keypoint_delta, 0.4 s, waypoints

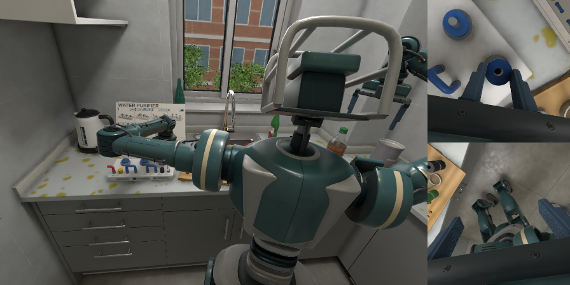R 522 227 603, 0 100 0, 74 0 -67, 110. L -228 589 879, -21 95 23, 73 0 68, 35. Base. Camera 686, 3 50 87, 100 -7 0

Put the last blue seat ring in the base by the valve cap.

R500500500 L500504499493500494508500508 B500500500
